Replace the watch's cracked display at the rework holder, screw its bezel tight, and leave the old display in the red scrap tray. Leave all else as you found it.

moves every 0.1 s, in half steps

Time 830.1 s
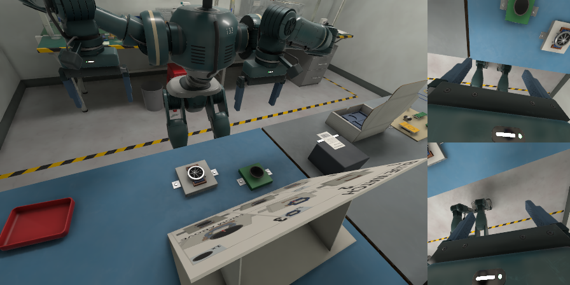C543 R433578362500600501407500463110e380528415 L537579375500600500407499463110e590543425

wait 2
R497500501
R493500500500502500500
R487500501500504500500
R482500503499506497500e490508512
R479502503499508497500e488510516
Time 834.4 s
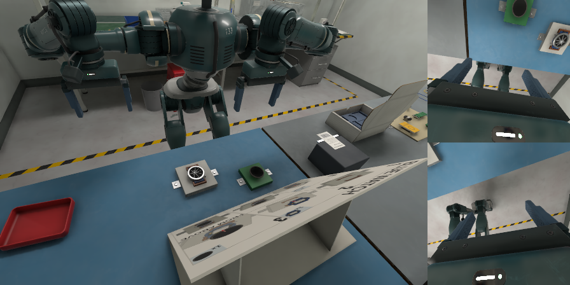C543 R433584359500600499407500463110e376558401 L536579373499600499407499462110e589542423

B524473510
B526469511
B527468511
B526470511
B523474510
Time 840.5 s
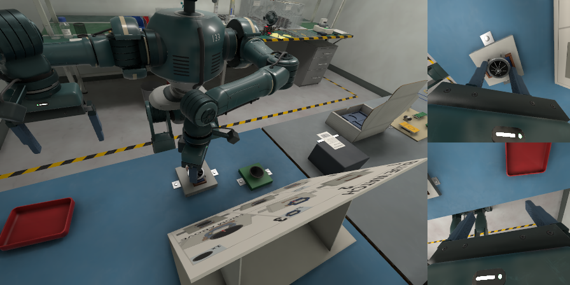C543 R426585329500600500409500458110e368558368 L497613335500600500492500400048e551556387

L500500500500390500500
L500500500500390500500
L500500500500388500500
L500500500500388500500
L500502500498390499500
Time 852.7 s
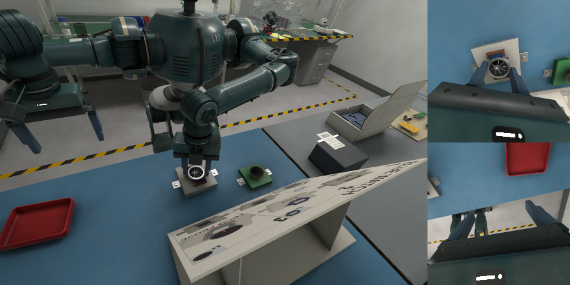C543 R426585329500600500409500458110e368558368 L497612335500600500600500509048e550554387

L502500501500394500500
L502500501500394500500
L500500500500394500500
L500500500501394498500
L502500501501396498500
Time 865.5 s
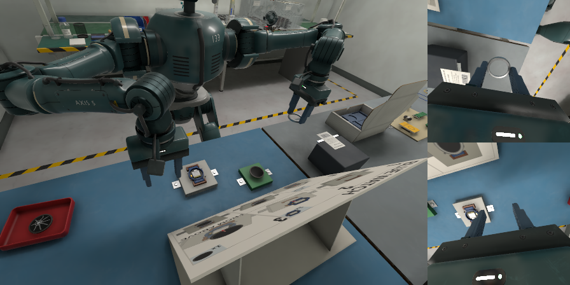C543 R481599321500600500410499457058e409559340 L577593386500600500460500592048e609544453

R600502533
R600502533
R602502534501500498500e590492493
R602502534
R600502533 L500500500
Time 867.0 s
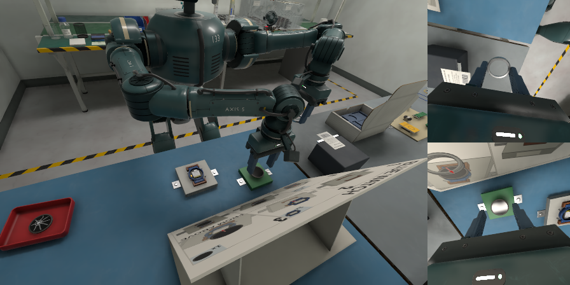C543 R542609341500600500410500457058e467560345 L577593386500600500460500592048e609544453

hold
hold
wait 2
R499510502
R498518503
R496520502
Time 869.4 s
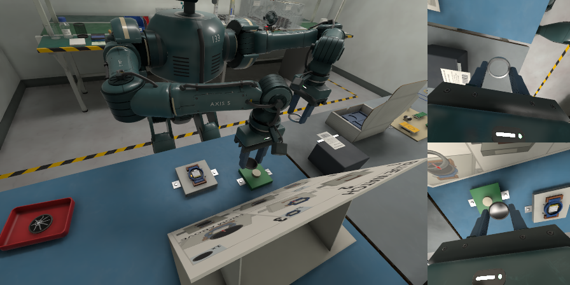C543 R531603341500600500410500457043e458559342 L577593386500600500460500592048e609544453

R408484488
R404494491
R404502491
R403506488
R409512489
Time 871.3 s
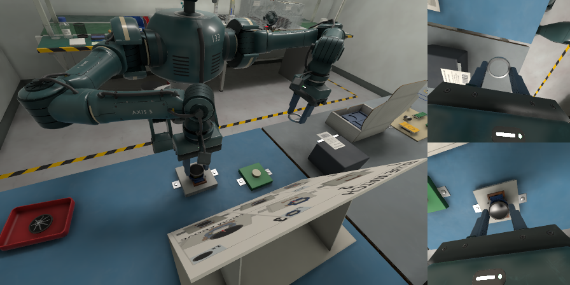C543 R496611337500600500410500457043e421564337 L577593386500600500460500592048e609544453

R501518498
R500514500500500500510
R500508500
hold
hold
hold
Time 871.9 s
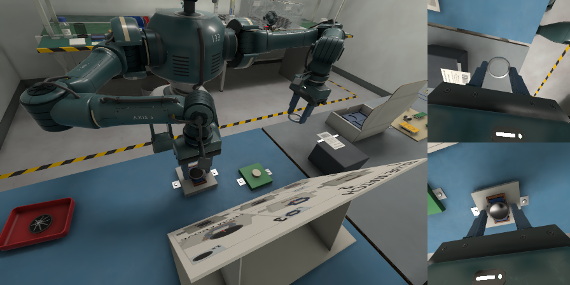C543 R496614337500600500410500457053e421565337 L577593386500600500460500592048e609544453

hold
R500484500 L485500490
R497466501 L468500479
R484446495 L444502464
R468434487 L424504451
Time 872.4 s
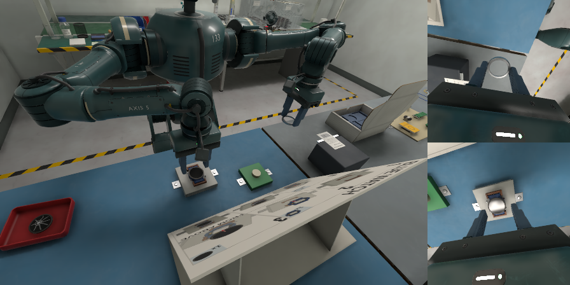C543 R494605336500600500410500457053e420562337 L569593380500600500460500592048e608542446

R443438478 L411504443
R422452469 L406502442
R411470464500500500500 L406502442
R407482464e419494526 L407502441
R405490463e417494533 L407502441
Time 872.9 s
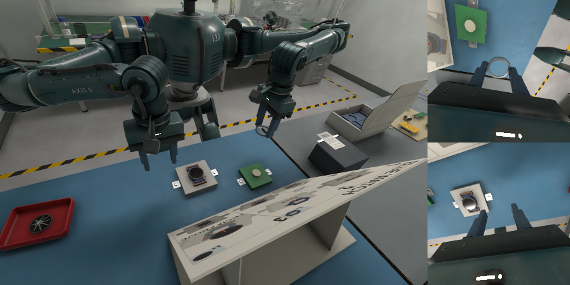C543 R472596327500600500410500457053e402559342 L543594364500600501460500592048e596538421

R405490463 L405504441
R405492463 L407504441
R406492461 L407502441
R409494463 L407502441
R418494469 L407504441
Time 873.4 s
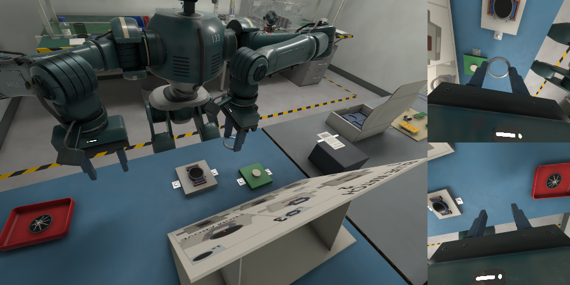C543 R447594317500600500410501457053e385559352 L518595348500600501460499592048e575538401

R437494476 L407512441
R460496484 L411522443
R481498493 L423540450
L441558462
R500500500 L469556478
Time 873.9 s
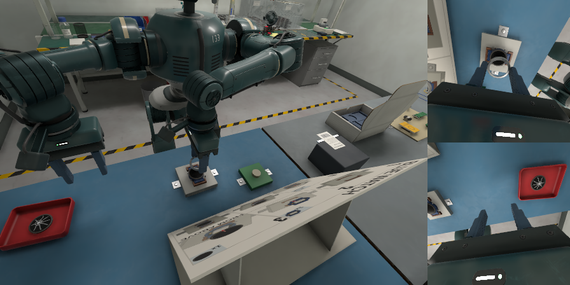C543 R440593315500600501410500457053e380559356 L497605336500600501460499592048e551544389

L492544490
L501526498
hold
hold
hold
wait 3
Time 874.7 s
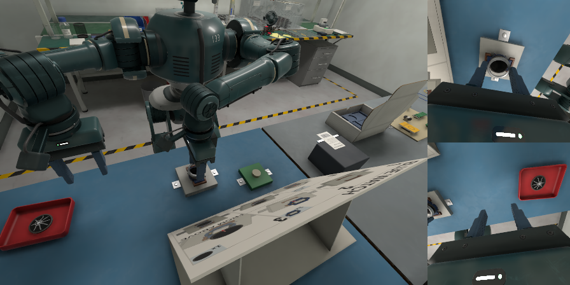C543 R440593315500600500410500457053e380559355 L497609336500600500460500592048e550547388

L498504499504500491500
L497508498506500483500
L497510498506500483500
L499508497505500489500
L500506500
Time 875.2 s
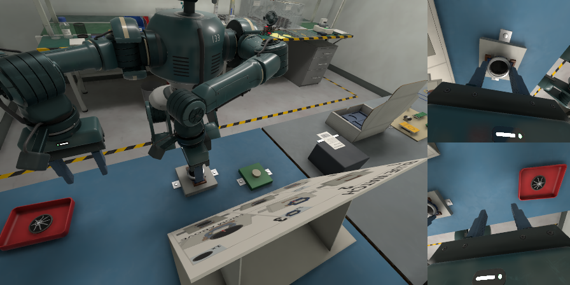C543 R440593315500600500410500457053e380559355 L496611335511599505460500592048e542548387

L502502501
L503502502
L504500500
L503502502497500508500
L502504501494500513500
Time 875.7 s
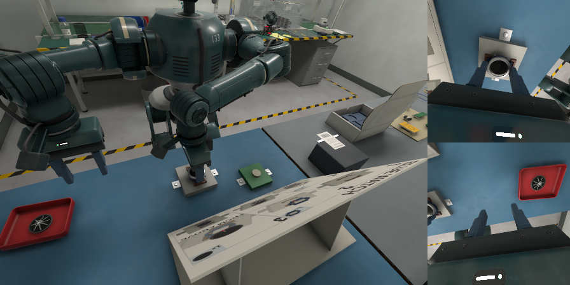C543 R440593315500600500410500457053e380559355 L497611335507600503460500592048e544548387

L500506500493500515500
L500506500494500513500
hold
L500502500
hold
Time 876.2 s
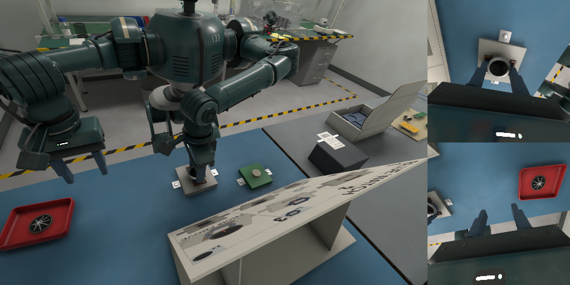C543 R440593315500600500410500457053e380559355 L497612335500600500460500592048e550549388

hold
L500502500502522501500
L500502500502550501500
L500502500500578500500
L500502500499600502500
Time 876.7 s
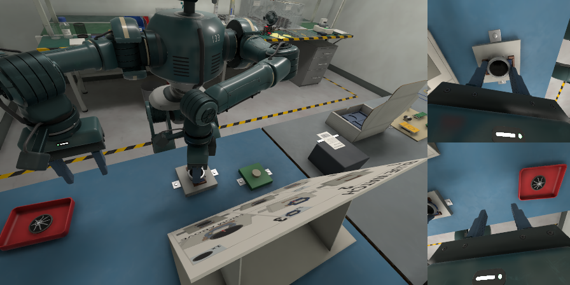C543 R440593315500600500410500457053e380559355 L497612335500600500492500600048e550550388

L500502500502610501500
L500500500502610501500
L500500500500610500500
L500502500500612500500
L498502499500612500500
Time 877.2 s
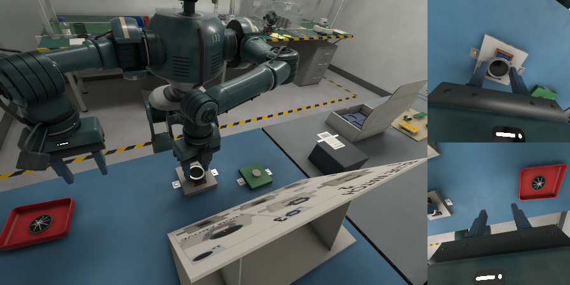C543 R440593315500600500410500457053e380559355 L497612335500600500587500549048e550552387

L498500499500610500500
L500500500502610501500
L500500500502610501500
L500500500500610500500
L500500500499610502500
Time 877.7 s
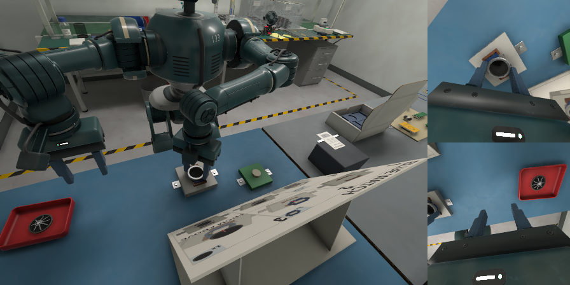C543 R440593315500600500410500457053e380559355 L497613335500600500587500451048e550554387

L500500500499610502500
L500500500500610500500
L500500500500610500500
L500500500500612500500
L500500500500612500500
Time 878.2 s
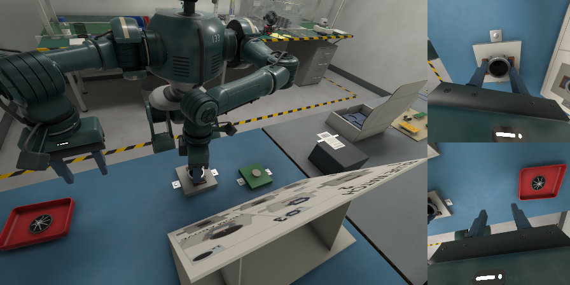C543 R440593315500600500410500457053e380559355 L497613335500600500503500400048e551556387

L500500500500610500500
L500500500500610500500
L500500500500610500500
L500500500500610500500
L500500500500610500500
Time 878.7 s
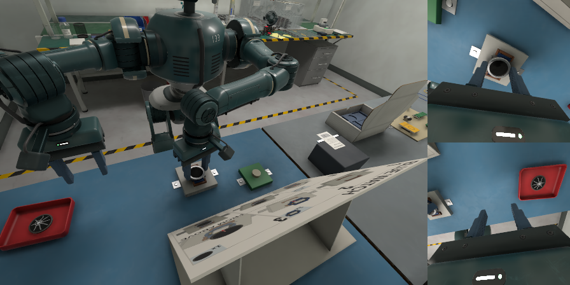C543 R440593315500600500410500457053e380559355 L497613335500600499416500446048e551557387

L500500500500610500500
L500500500501610498500
L500500500501610498500
L500500500502606501500
L500500500502582501500
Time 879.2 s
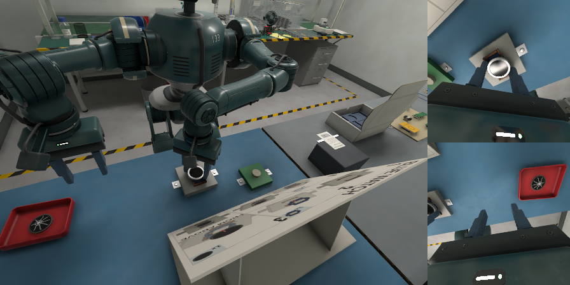C543 R440593315500600500410500457053e380559355 L497613335500600500408500540048e551558387

L500500500500552500510
L500500500500526500500
hold
hold
L500500500500492500500
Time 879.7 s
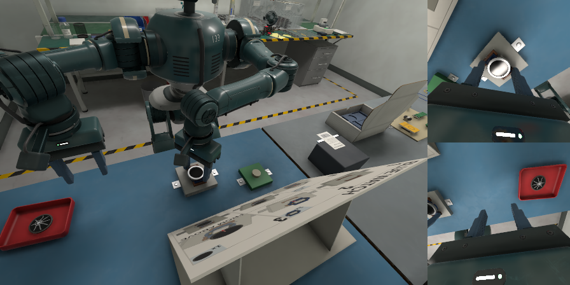C543 R440593315500600500410500457053e380559355 L497613335500600500416500555058e551558387

L500500500500460500500
L498498499498426499500
L498498499498406499500
L500500500500400500500
L500500500500396500500
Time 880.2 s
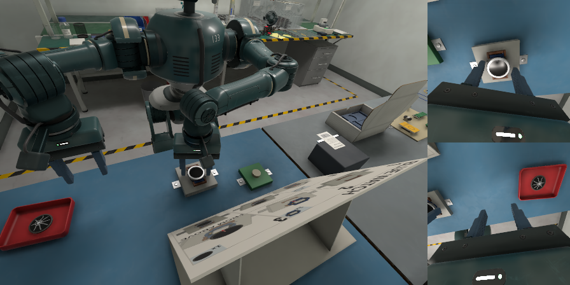C543 R440593315500600500410500457053e380559355 L497613335500600500401500483058e551557387

L500500500500396500500
L500500500500396500500
L502500501500396500500
L500500500500396500500
L500500500500398500500
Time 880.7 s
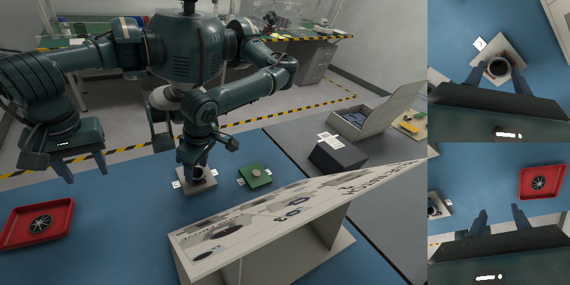C543 R440593315500600500410500457053e380559355 L497612335500600500458500409058e551556387

L500500500500396500500
L500500500498396499500
L500500500498396499500
L500500500500398500500
L500500500500398500500
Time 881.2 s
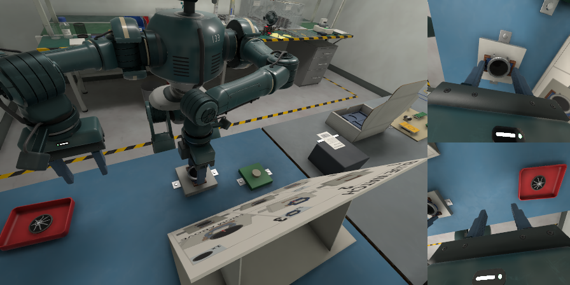C543 R440593315500600500410500457053e380559355 L497612335500600500551500414058e551555387

L500500500500396500500
L500500500500396500500
L500500500500400500500
L500500500500416500500
L500500500500438500500e498492499
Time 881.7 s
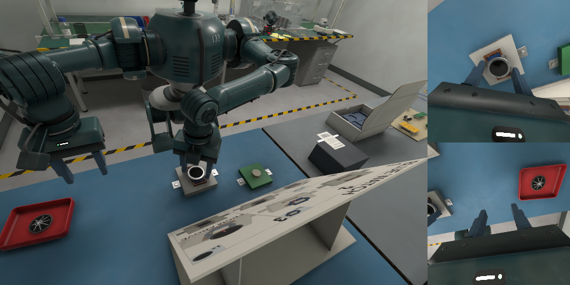C543 R440593315500600500410500457053e380559355 L497613335500600500599500483058e551554387

L500500500500466500500
L500502500500488500500
hold
L500500500500500500472
hold
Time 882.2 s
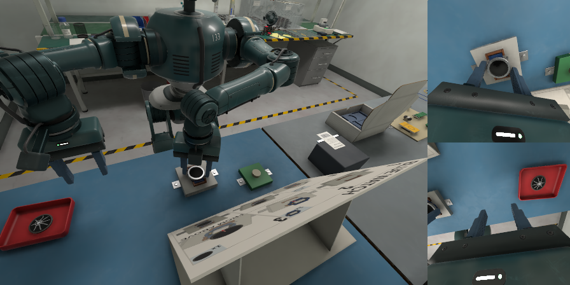C543 R440593315500600500410500457053e380558356 L497613335500600500600500493050e551554387

hold
hold
hold
hold
L500500500500524500500
L500500500500550500500
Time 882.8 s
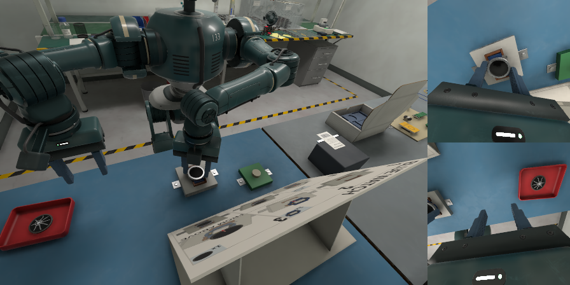C543 R440593315500600500410500457053e380558356 L497613335500600500598500481049e551554387

L500500500500578500500
L500500500500598500500
L500500500500608500500
L500500500500612500500
L500500500500612500500
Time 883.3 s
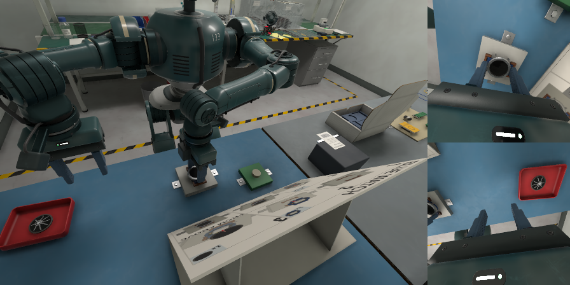C543 R440593315500600500410500457053e380558356 L497613335500600500543500410049e551555387

L500500500500610500500
L500500500500610500500
L500500500502612501500
L500500500502612501500
L499500502500610500500
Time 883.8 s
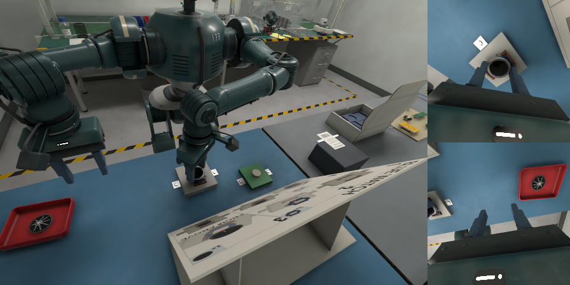C543 R440593315500600500410500457053e380558356 L497613335500600500445500417049e551556387

L500500500500610500500
L500498500500610500500
L500500500500612500500
L500500500502610501500
L500500500502610501500
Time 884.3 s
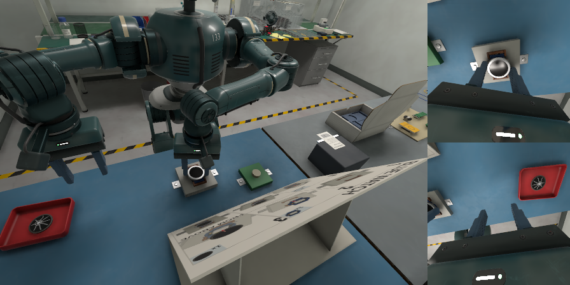C543 R440593315500600500410500457053e380558356 L497613335500600500400500504049e551557387

L500500500500606500500
L500500500500582500500
L500500500500552500510
L500500500500524500500
hold
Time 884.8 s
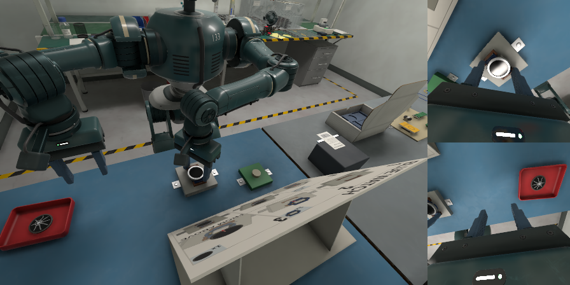C543 R440593315500600500410500457053e380558356 L497613336500600500416500555059e551557387

L500500500500500500500
L500500500500494500500
L500500500500462500500
L500500500500424500500
L500500500500402500500
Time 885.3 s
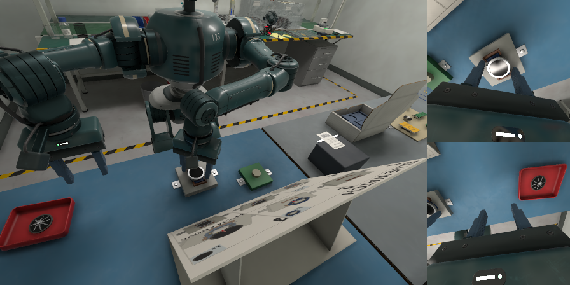C543 R440593315500600500410500457053e380558356 L497613336500600500402500520059e551557387

L500502500500394500500
L500502500500390500500
L500500500500388500500
L500498500500388500500
L500500500500390500500
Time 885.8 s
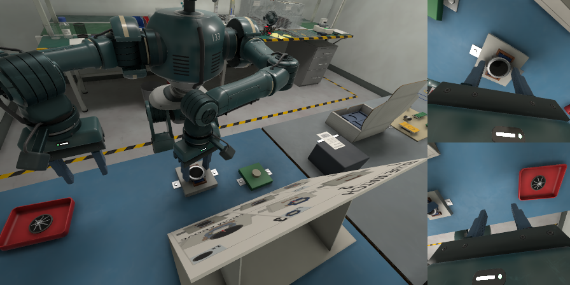C543 R440593315500600500410500457053e380558356 L497613336500600500432500427059e551557387

L500500500501390498500
L500500500501390498500
L500500500498390499500
L500500500498388499500
L500500500500388500500
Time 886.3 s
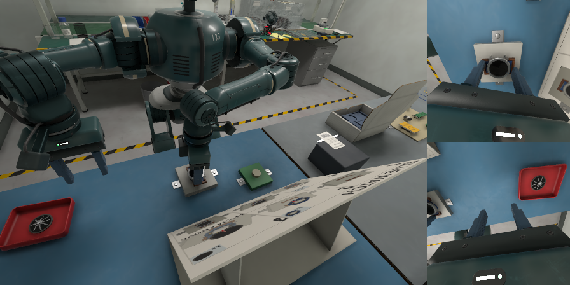C543 R440593315500600500410500457053e380558356 L497613335500600500528500404059e551556387

L500500500500390500500
L500500500500390500500
L500500500500388500500
L500500500500388500500
L500500500498390499500
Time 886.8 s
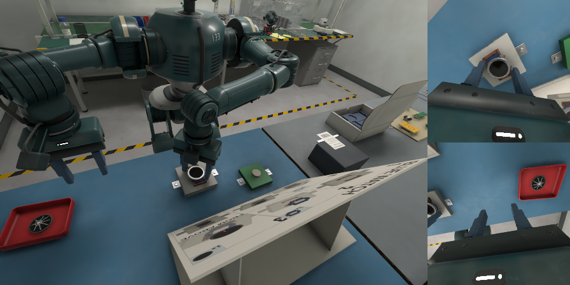C543 R440593315500600500410500457053e380558356 L497613335500600500597500475059e551555387

L500500500499390497500
L500500500501388498500
L500500500500388500500
L500500500500394500500
L500500500500412500500e497490501
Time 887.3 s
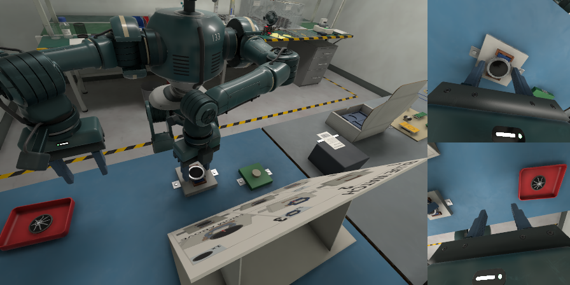C543 R440593315500600500410500457053e380558356 L497613335500600500573500568059e551553387

L500500500500436500500
L500500500500466500500
L500500500500488500500
hold
L500500500500502500472
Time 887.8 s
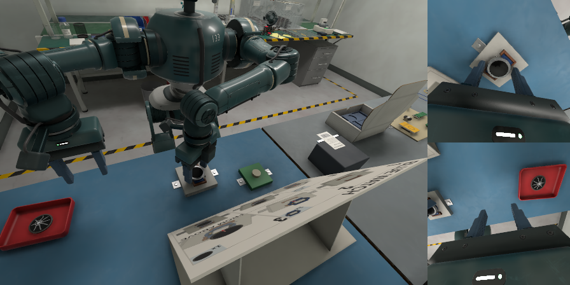C543 R440593315500600500410500457053e380559355 L497613335500600500556500583059e550552387

hold
L500500500500500500500
hold
hold
hold
L500500500500524500500
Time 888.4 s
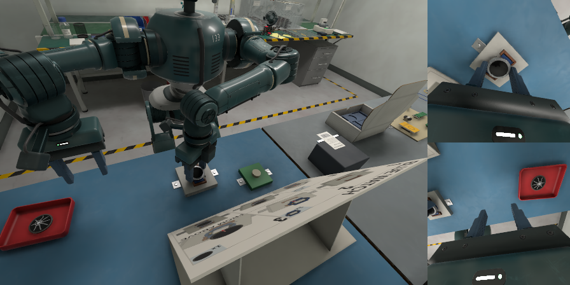C543 R440593315500600500410500457053e380559355 L497613335500600500556500583048e550552387

L500500500500550500500
L500500500500574500500
L500500500500590500500
L500500500500598500500
L498500499502600501500
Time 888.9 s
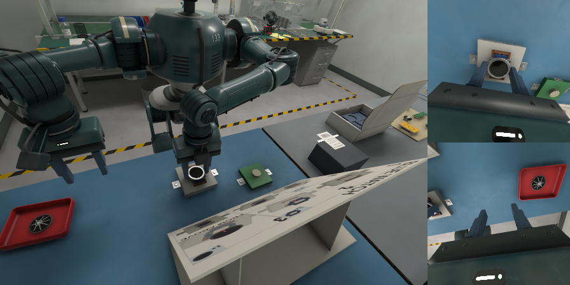C543 R440593315500600500410500457053e380559356 L497613335500600500596500528048e550553387

L498500499502600501500
L498500499499600502500
L500500500499600502500
L500500500500600500500
L498500499500600500500
